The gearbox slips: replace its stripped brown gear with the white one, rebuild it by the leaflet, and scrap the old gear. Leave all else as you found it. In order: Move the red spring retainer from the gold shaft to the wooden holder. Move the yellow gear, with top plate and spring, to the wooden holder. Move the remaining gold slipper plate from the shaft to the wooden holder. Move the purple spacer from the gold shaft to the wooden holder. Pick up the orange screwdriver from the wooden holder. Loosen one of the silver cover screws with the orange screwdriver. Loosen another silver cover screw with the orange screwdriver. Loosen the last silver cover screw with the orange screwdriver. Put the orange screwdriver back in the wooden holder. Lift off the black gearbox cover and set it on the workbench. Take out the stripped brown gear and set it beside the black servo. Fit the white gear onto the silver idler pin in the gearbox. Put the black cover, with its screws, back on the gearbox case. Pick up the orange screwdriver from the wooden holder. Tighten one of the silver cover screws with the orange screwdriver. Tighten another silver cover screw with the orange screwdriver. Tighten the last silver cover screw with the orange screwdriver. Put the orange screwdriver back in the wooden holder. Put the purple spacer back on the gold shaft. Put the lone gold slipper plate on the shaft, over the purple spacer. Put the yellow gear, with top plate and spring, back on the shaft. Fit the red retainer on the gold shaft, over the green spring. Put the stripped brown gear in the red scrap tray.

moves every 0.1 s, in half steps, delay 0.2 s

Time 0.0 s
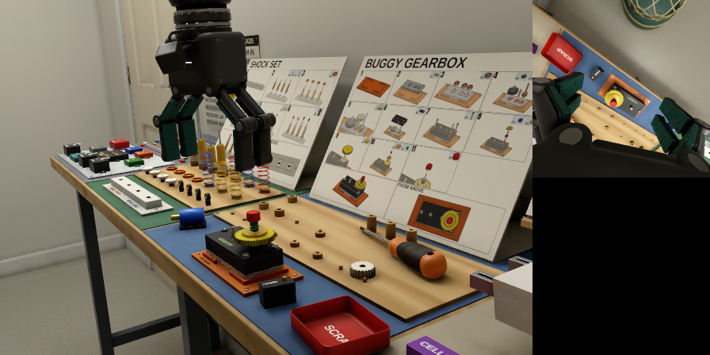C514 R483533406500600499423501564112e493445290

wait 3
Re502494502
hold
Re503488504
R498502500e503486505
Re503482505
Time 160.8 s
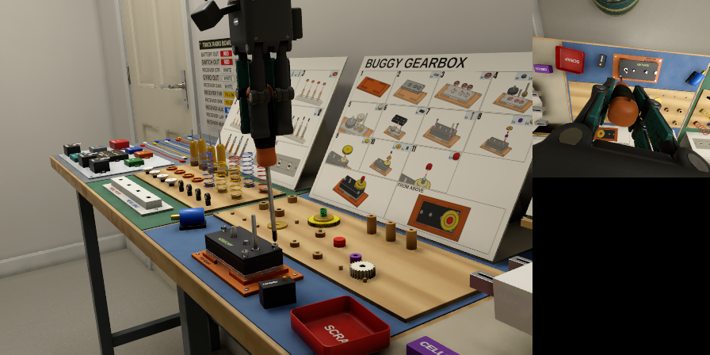C514 R498522416500600500484500599030e535434305

R498508500500538500500
R498512502
R500510500500502500500
R500504500
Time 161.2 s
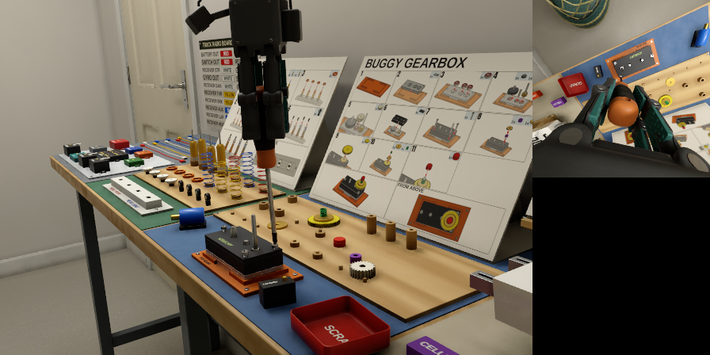C514 R498523416500600500516500599030e534433305

hold
hold
R500504498500456500500e505516497
R500504498500412500500
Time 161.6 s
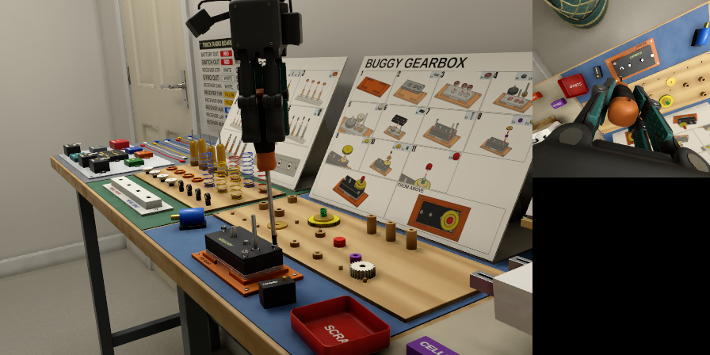C514 R498524416500600500516500599030e534433306

R500504498500396500500e509524494
R500504498500396500500
R500504498500394500500e507522496
R500504498500394500500e507524496
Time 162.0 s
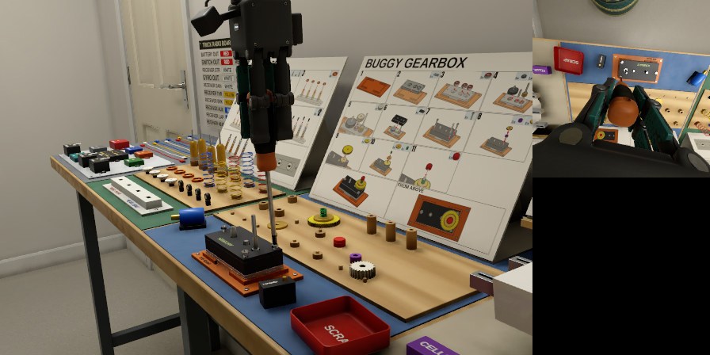C514 R498524415500600500458500591030e536436305

R502504498500394500500
R502504500500394500500e505520497
R502504500500392498500
R500504500500394498500e504520501
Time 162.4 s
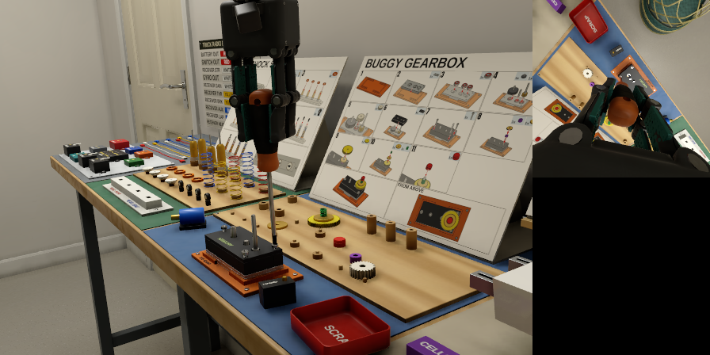C514 R498524415500600500403500525030e537441304

R502504500500394500500
R502504500500392500500e505516495
R502504500500392500500e505520497
R500504500500394500500
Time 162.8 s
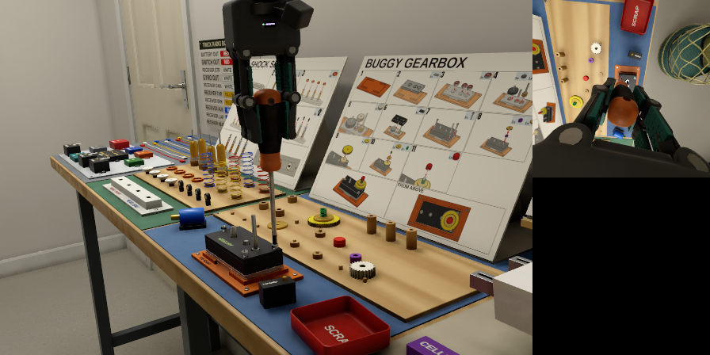C514 R499524415500600500413500450030e538444303

R500504502500394500500e504518499
R500504502500394500500
R500504502500394500500e504514497
R500504502500394500500
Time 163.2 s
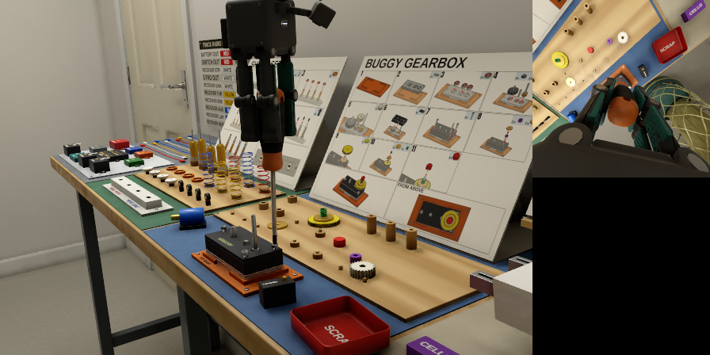C514 R499524415500600500465500406030e538446303

R500504502500394500500e504514497
R498504502500394500500e504520499
R498504502500394500500
R498504500500394500500e504514497
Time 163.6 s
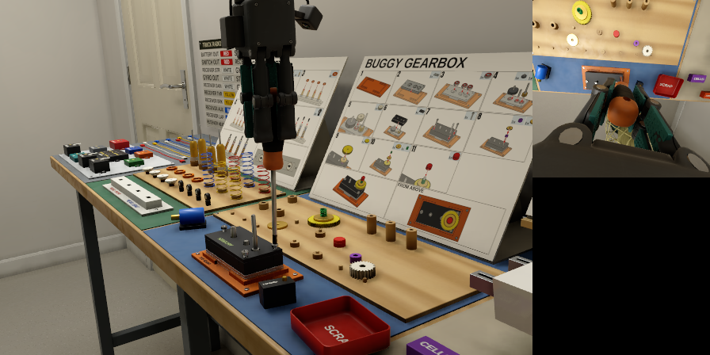C514 R499524416500600500549500413030e539449303

R498504500500396500500
R498504500500412500500e502512500
R498504500500432500500
R500496500500460500500
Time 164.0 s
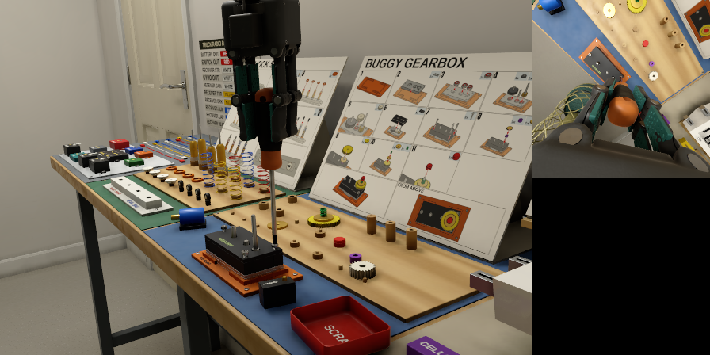C514 R499523416500600500595500467030e539451303

R500486500500492500500
R500486500498540500500e500496500
R500492500498582500500e500496500
R500500500500600500500e498490500
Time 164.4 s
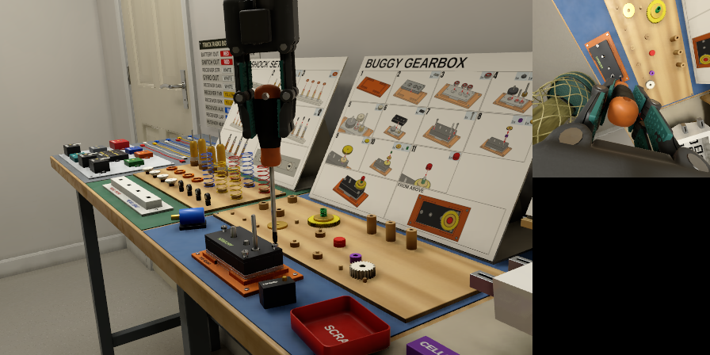C514 R499522416500600500598500478030e539451303

R500500500500604500500
R500498498500604500500e498486498
R500496498500604500500e499490496
R500500498500604500500e499490496
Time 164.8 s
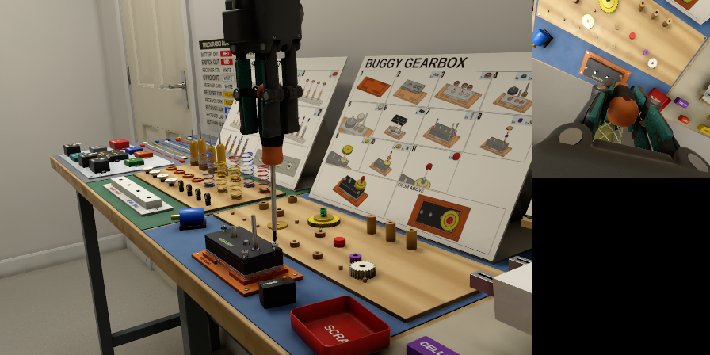C514 R499522416500600500558500418030e539448303

R500500498500606500500e499490496
R498500498500606500500
R498498498500604500500e498486498
R498498498500602500500
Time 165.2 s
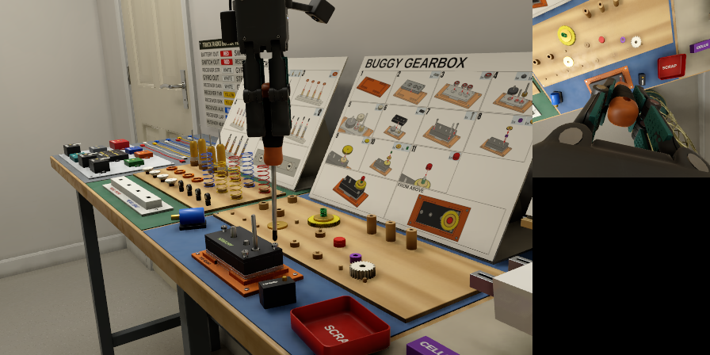C514 R499522415500600500473500404030e538445303

R498500498500604500500e498490500
R498498500500604500500
R496500501500602502500e496486501
R496498501500604502500e496488501
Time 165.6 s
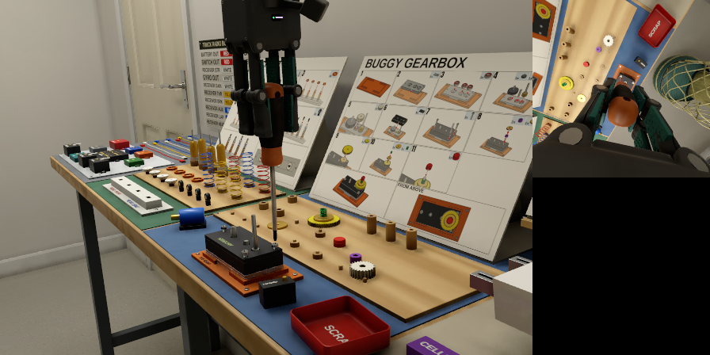C514 R499522415500600500414500450030e538442303

R498500498498604500500e496488503
R498498500500606500500e496484501
R496498503500604500500
R496498501500604500500e493484507
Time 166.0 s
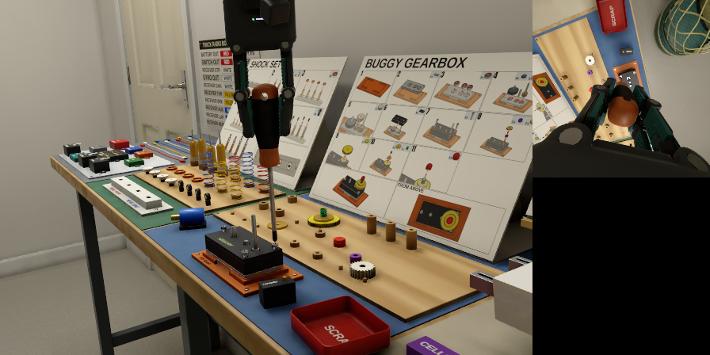C514 R498522415500600500401500516030e537440303

R498498500500604500500
R498500502500602502500e495484503
R498500502500604502500e495486505
R498498502500602500500e495484503
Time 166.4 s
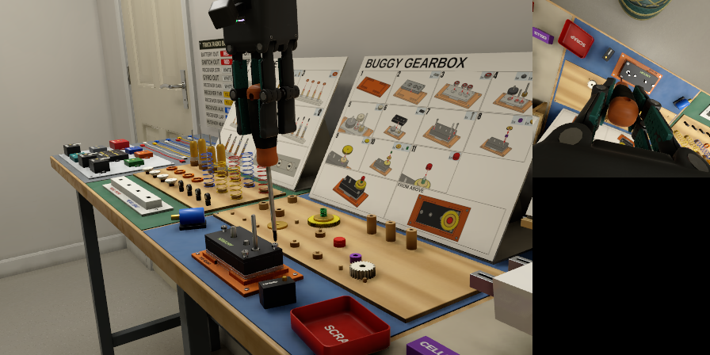C514 R498522415500600500448500586030e535435304

R498498502500588500500
R498500500500566500500e495488503
R500506500500536500500
R500514500
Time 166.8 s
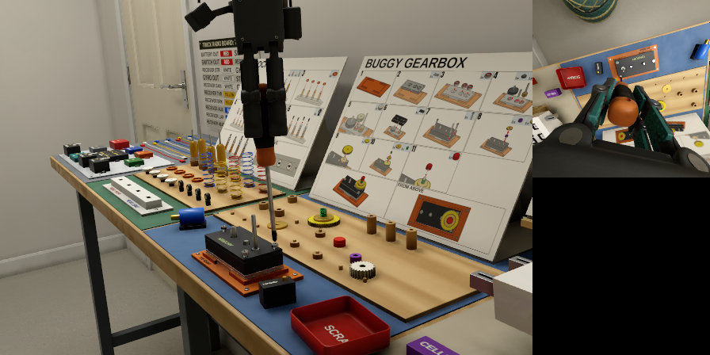C514 R498522416500600500510500599030e534432305

R500512500
hold
hold
R500504500498456500500e504510499
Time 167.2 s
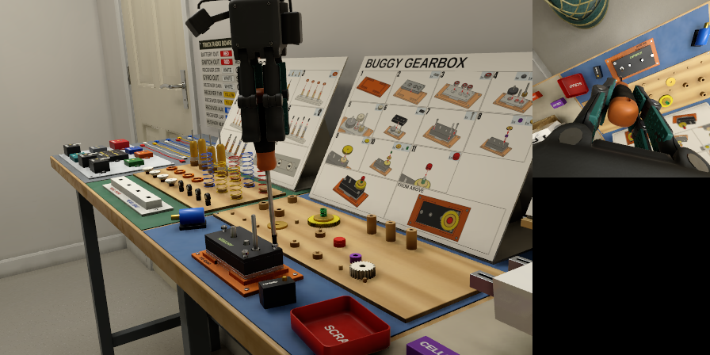C514 R498523416500600500516499599030e534432305

R500504500498414500500e508520498
R500504498500398500500
R499504496500396500500e507522494
R500506498500392500500
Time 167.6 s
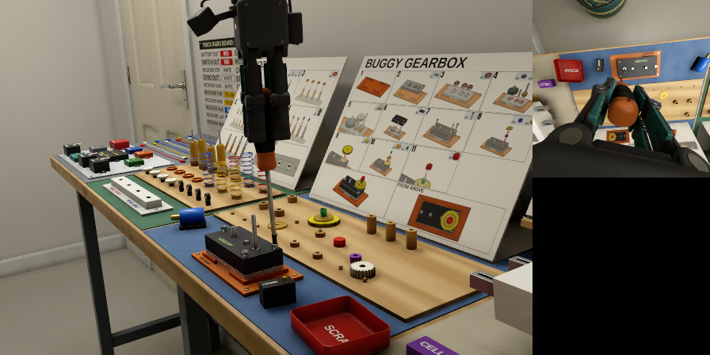C514 R498523415500600500467500594030e535435305

R502504498500392500500e507524496
R502504498500392500500
R502504500500394500500e506522499
R500506500500394498500
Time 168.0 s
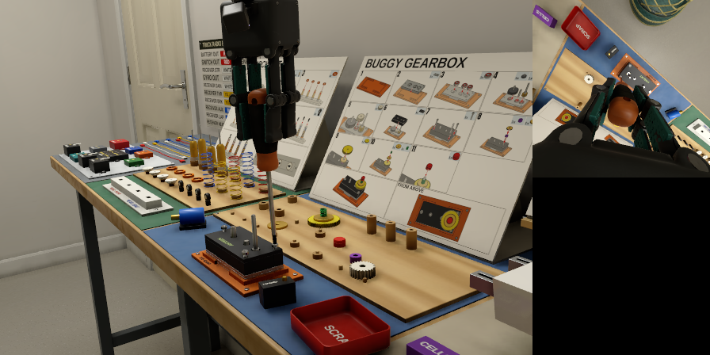C514 R498523415500600500414500552030e536438304

R500504500500394498500e504520501
R502504500500394500500
R502504500500392500500e505520497
R502506500500394500500
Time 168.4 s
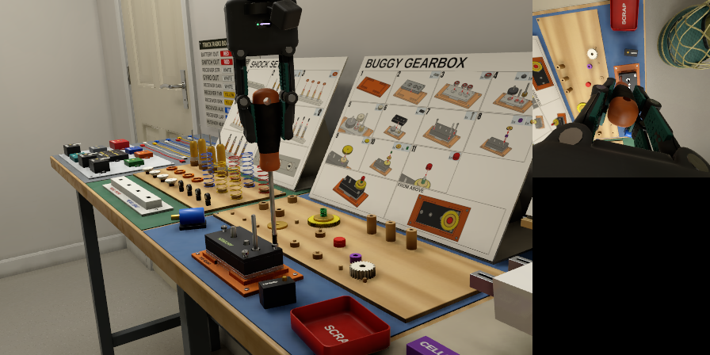C514 R498523415500600500406500467030e537442303

R500506502500394500500e505520497
R500504502500394500500
R500504502500394500500e504518499
R500504502500394500500
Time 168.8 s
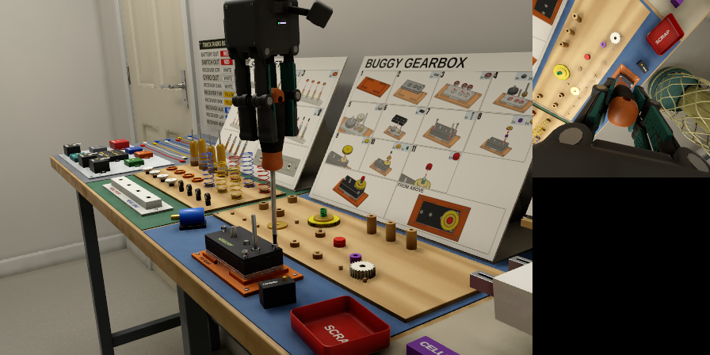C514 R499523415500600500456500410030e538445303

R500504502500394500500e504518499
R500504502500394500500
R500504500500394500500e504518499
R498504500500394500500
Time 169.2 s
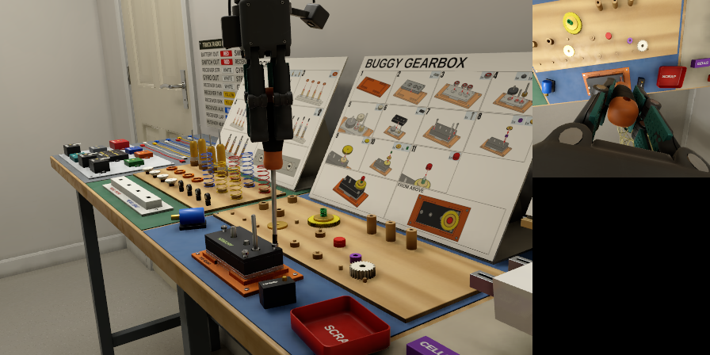C514 R499523416500600500522500402030e538447304

R498504500500394500500e502516502
R498504502500398500500
R498504500500412500500e501514504
R498504500500432500500
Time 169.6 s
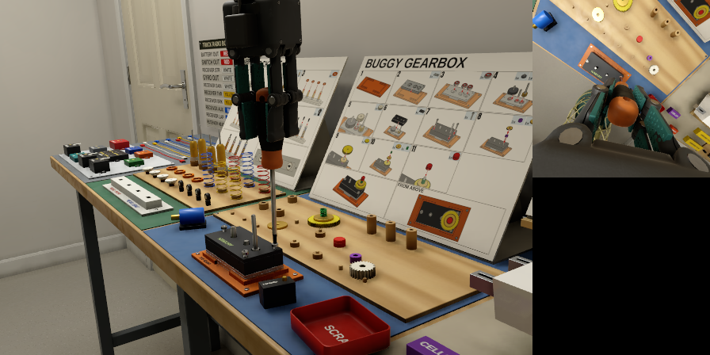C514 R499523416500600500588500453030e539450303

R500496500500460500500
R500488500498492500500
R500486500498540500500e498494502
R498492500500582500500e498492500
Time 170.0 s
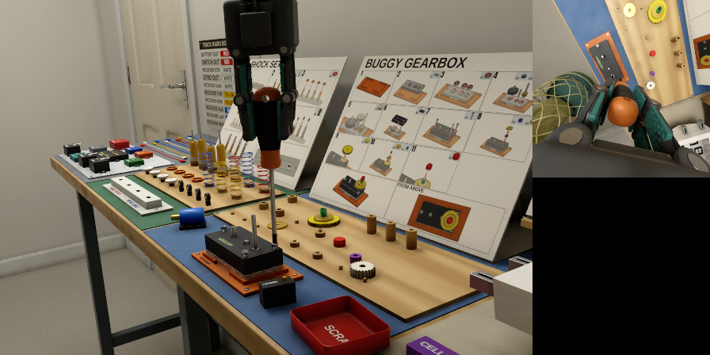C514 R499523416500600500598500482030e539450303

R500498500500600500500e498490500
R500498498500602500500
R500498498500602500500e498486498
R500500498500604500500e499492496
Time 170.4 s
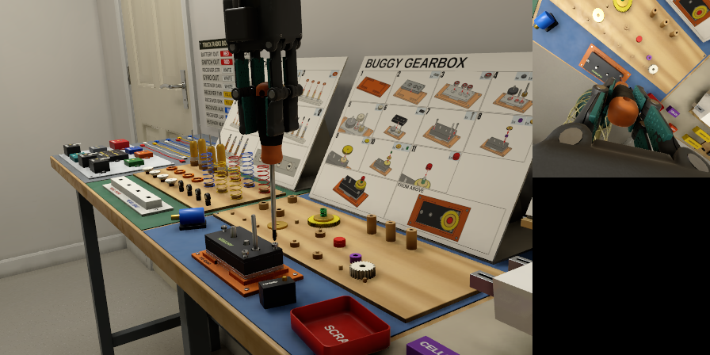C514 R499522416500600500572500431030e539449303

R500500498500604500500e498492500
R500498498500604500500
R498498498500604500500e498486498
R498498498500604500500
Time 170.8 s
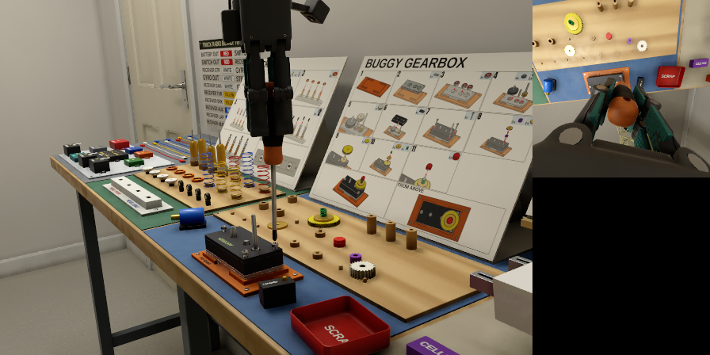C514 R499522415500600500503500400030e538446303

R498500498500606500500e498492500
R498500500500604500500
R498500500500604502500e496490503
R498498500500602502500
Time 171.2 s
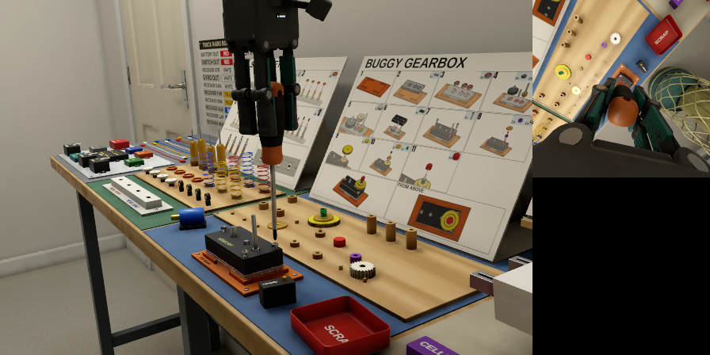C514 R499522415500600500425500434030e538442303

R498500498500604500500e496486501
R498498498500606500500
R496498501500604500500e495482503
R496498501498602500500e495486505
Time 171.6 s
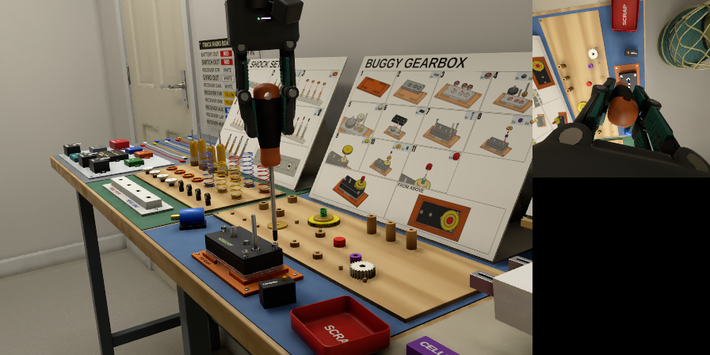C514 R498522415500600500400500506030e537439303

R496500503498602502500
R498498502500604502500e495482503
R498498502500604500500e495484503
R498498500500606500500e493482506
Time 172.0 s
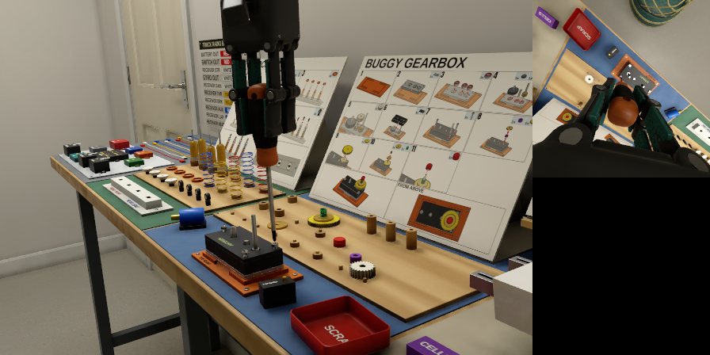C514 R498522415500600500433500574030e535435304

R498500502500602500500e493482506
R498500502500586500500
R500500500500566500500e495488503
R500506500500536500500
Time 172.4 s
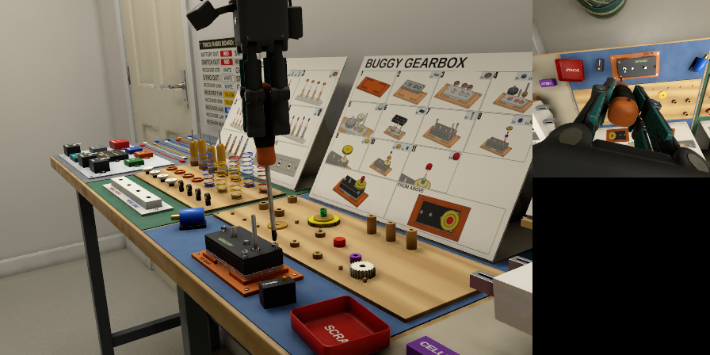C514 R498522416500600500499500600030e534431305

R500514500500512500500
hold
R498504500
hold
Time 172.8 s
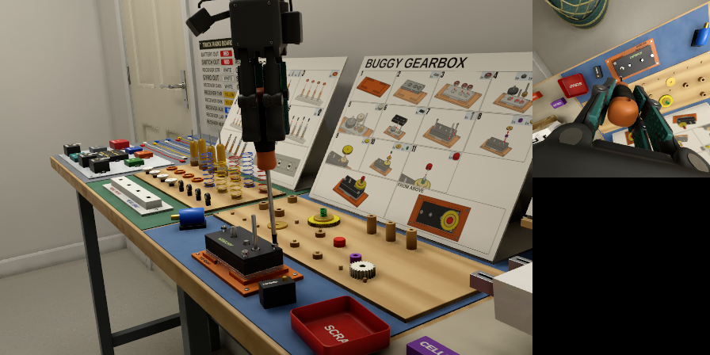C514 R498523416500600500516500599030e534431306

hold
R500504500500456500500e506516499
R500504498500412500500
R502504498500396500500e509522494
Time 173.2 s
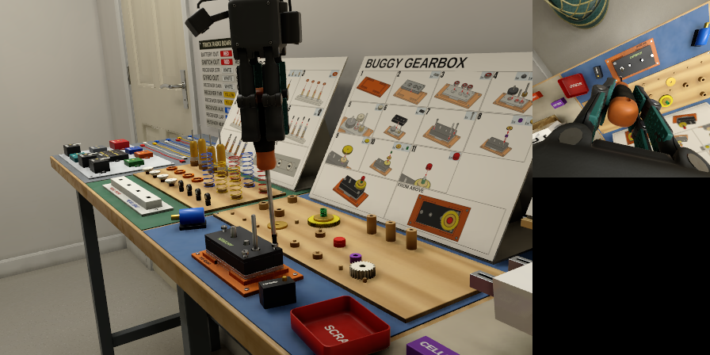C514 R498523416500600500512500599030e534431306

R500504498500394500500
R500504498500396500500e507524496
R500504498500396500500
R502504498500396500500e507524494
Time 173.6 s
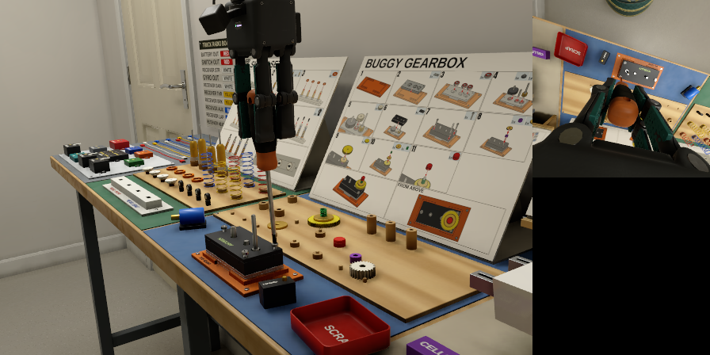C514 R498523415500600500441500581030e535435305

R502504498500396500500
R502504500500396500500e507522496
R500504500500396498500
R500504500500394498500e506520499
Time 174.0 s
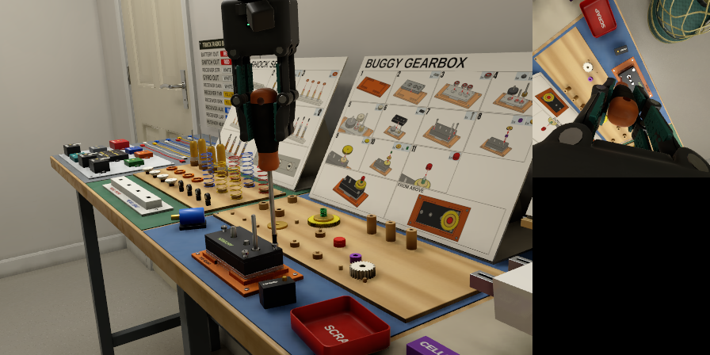C514 R498523415500600500402500518030e536438304

R502504500500396500500
R502504500500396500500e505518495
R502504502500398500500
R500504502500396500500e504522501
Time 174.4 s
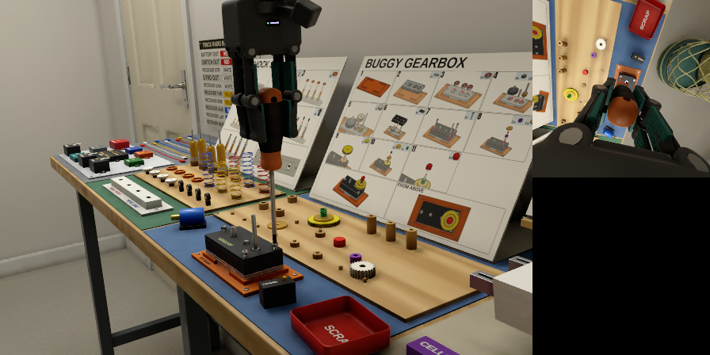C514 R499523415500600500422500437030e538443303

R500504502500396500500
R500504500500396500500e504518499
R500504500500396500500
R500504502500396500500e504516499
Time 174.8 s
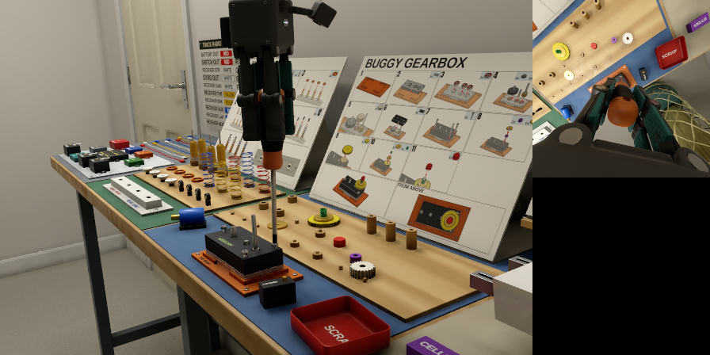C514 R499523415500600500478500403030e538445304

R500504502500396500500
R498504502500398500500e502516502
R498504500500396500500
R498504500500396500500e502516502
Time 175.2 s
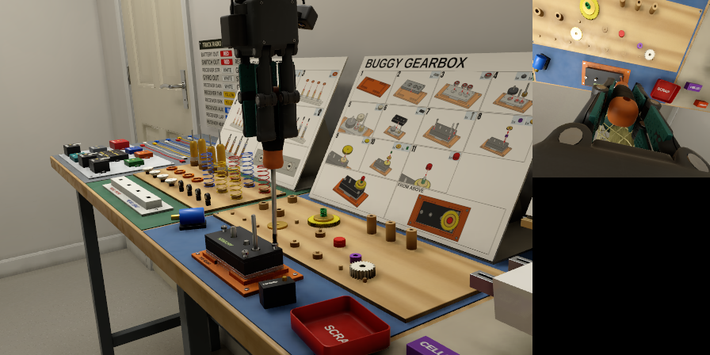C514 R499523416500600500551500414030e539447304

R498504500500396500500
R498504500500396500500e502516502
R498504500500398500500
R498498500500426500500
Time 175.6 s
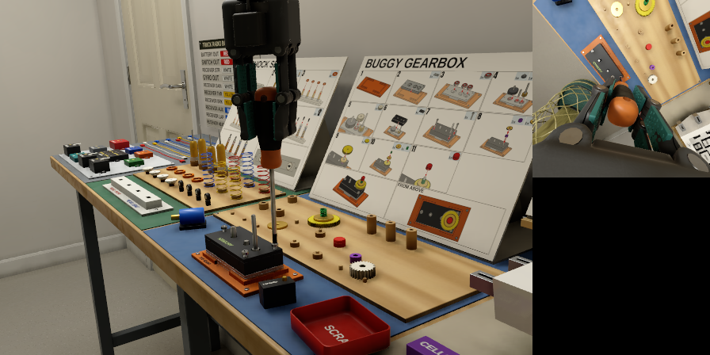C514 R499523416500600500598500482030e539450304

R498488500500468500500e500502500
R500486500e500502500
R500492500
hold
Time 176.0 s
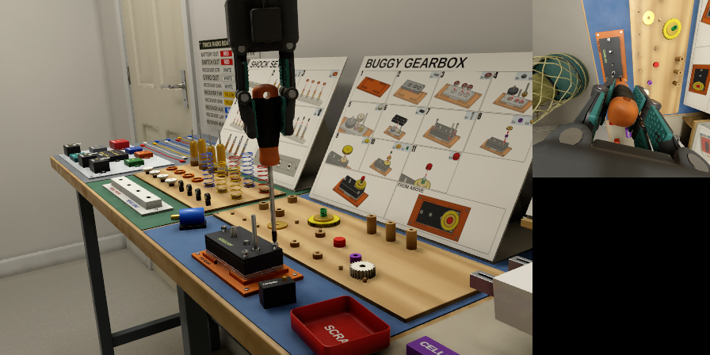C514 R499522416500600500599500515030e539451303

hold
hold
Re494470501
Re489448504
Re487444505
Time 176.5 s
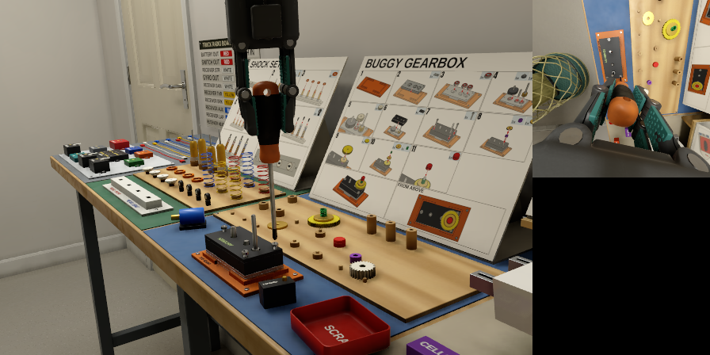C514 R499522416500600500599500515030e539448304

Re485442505
Re483440506
R498498500e481442508
R498498500e479444508
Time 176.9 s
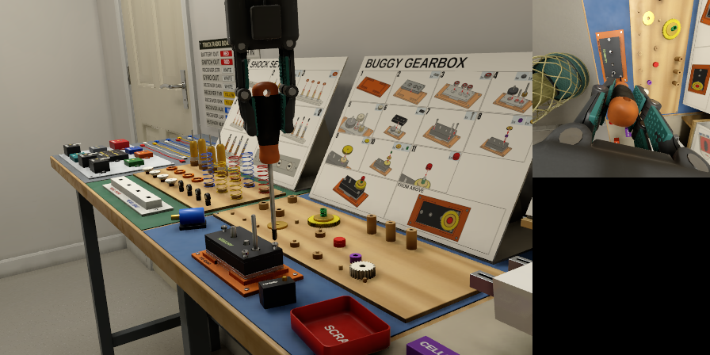C514 R499522416500600500599500515030e536439304

Re477444509
Re476444511
Re478450511
hold
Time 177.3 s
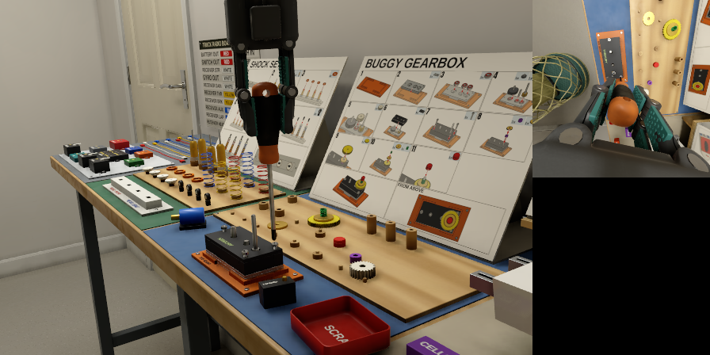C514 R498522416500600500599500515030e531424307

hold
hold
R518484511500502500500
R533472520500508500500
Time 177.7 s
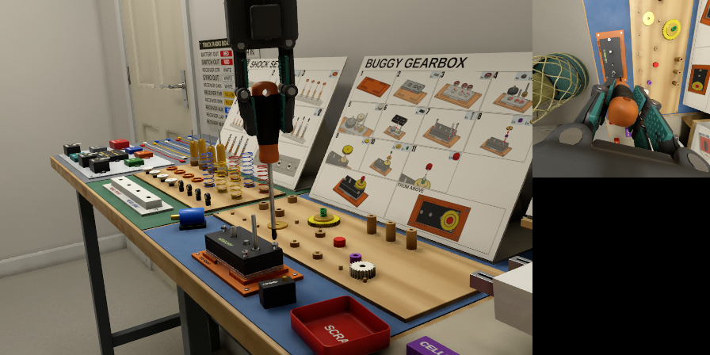C514 R498522416500600500599500515030e529421308

R534478516505536503500
R527494505509568506500
R524500497510582508500e503494473
R524500497510584508500e503494473
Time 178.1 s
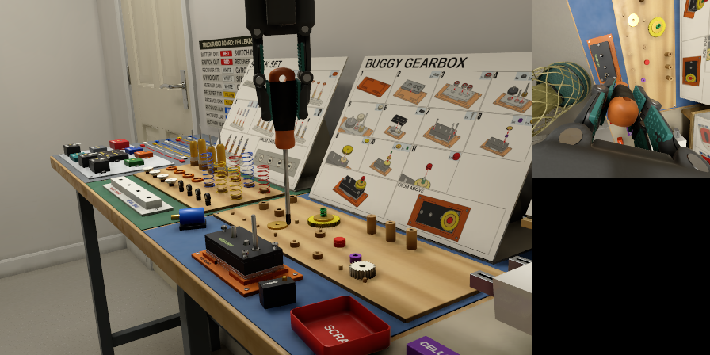C514 R505518419498600503599502488030e529419306

R522500500508584511500e501492475
R522502500507584513500e501492475
R522502498507584515500
R524502497508584517500
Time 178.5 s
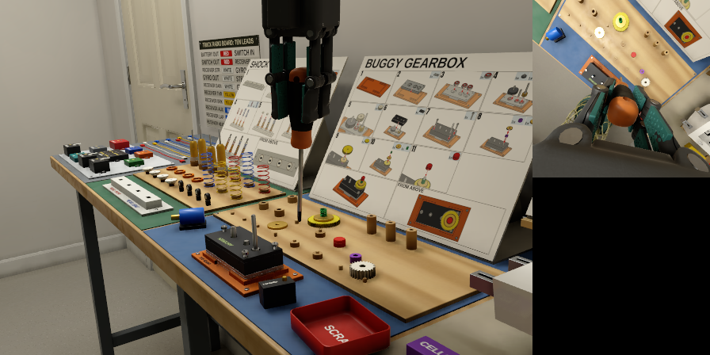C514 R510518419495599511578510438030e529418302

R522502498506582519500
R520502500504582522500e500494482
R520502500502582522500e502496481
R522506498503582524500
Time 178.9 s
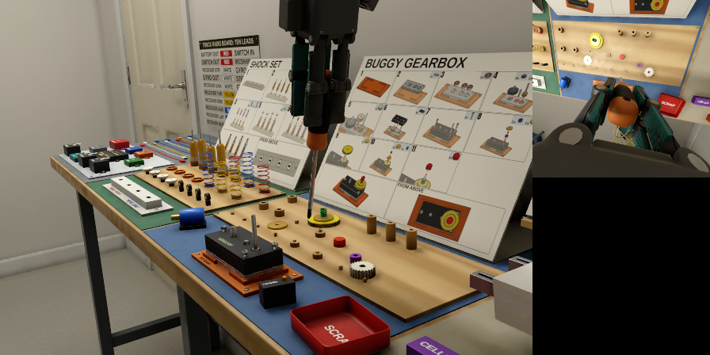C514 R515519418491598520518522404030e529415296

R522506498503582526500
R522504500501580526500
R521502502500580529500e498492488
R520506500500578531500
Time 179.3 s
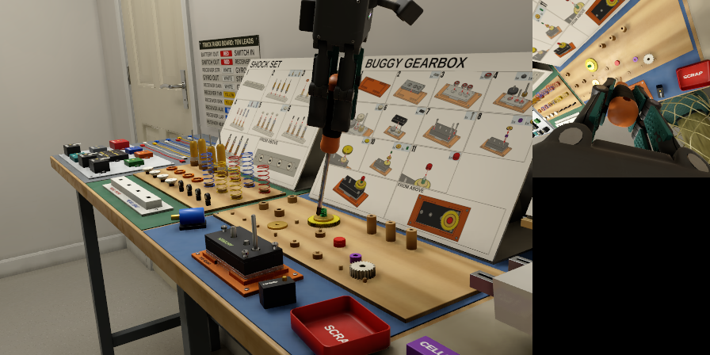C514 R520521418488595528455520413030e529413293

R522508498501578533500
R522506500499578533500
R521504502497578535500
R519506502497576537500e497494495
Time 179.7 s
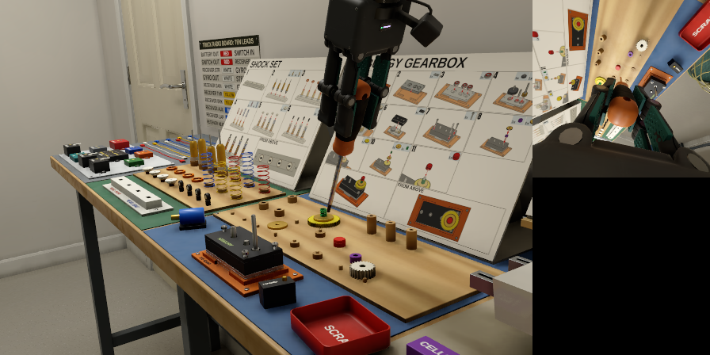C514 R525522418484592536411503454030e528411291

R518508500497574537500e501500494
R520508500498574539500
R523506501496574542500
R521508502495572544500
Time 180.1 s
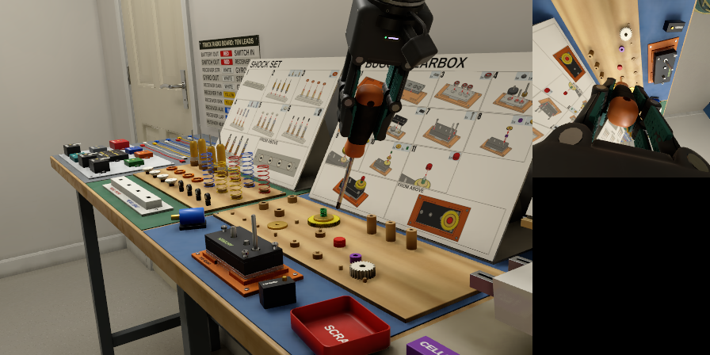C514 R529524418481588544404475509030e528411290

R521508502495572546500
R521510502495570546500
R521508502494568548500
R521510502492568549500
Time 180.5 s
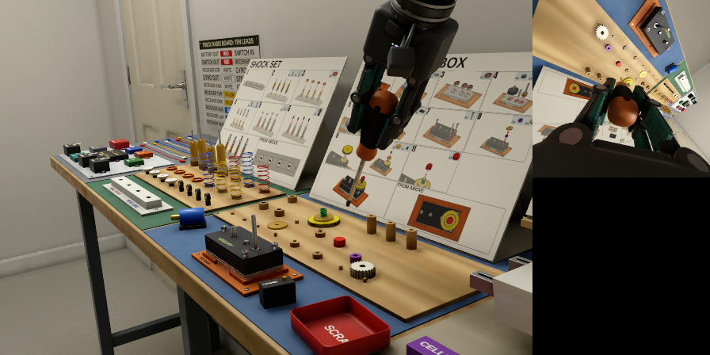C514 R534526418479584550429451551030e528411290

R519512504492566551500
R517516505492566551500
R517520503492566553500
R515522503491564555500e514528497
